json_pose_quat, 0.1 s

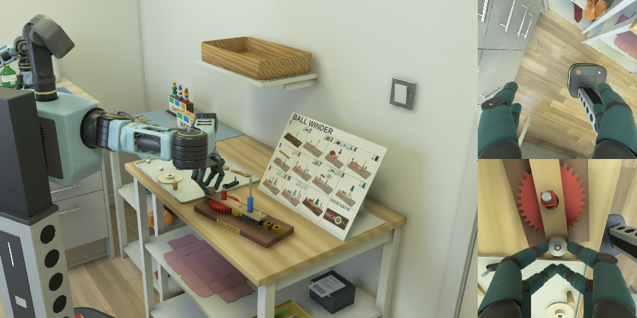R 319 -387 871, 1 0 -100, -91 42 -1, 21, tips 19 -18 130, 19 20 131, -19 5 126, -19 -6 126. L 302 370 1046, 0 0 -100, 0 -100 0, 112, tips 19 66 131, 19 -66 131, -19 -66 131, -19 66 131. Base. Camera -960 -1182 1620, 81 43 -40, 47 -88 0
{"right": {"position": [0.319, -0.387, 0.871], "rotation": [0.002, -0.540, 0.842, -0.002], "gripper": 0.021, "thumb": [0.019, -0.018, 0.130], "index": [0.019, 0.020, 0.131], "middle": [-0.019, 0.005, 0.126], "ring": [-0.019, -0.006, 0.126]}, "left": {"position": [0.302, 0.370, 1.046], "rotation": [0.000, -1.000, 0.000, 0.000], "gripper": 0.112, "thumb": [0.019, 0.066, 0.131], "index": [0.019, -0.066, 0.131], "middle": [-0.019, -0.066, 0.131], "ring": [-0.019, 0.066, 0.131]}, "base": [0.000, 0.000, 0.000]}

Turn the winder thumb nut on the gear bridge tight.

{"right": {"position": [0.328, -0.396, 0.872], "rotation": [0.000, -0.202, 0.979, -0.002], "gripper": 0.007, "thumb": [0.019, -0.006, 0.125], "index": [0.019, -0.001, 0.122], "middle": [-0.019, -0.001, 0.123], "ring": [-0.019, 0.000, 0.123]}}
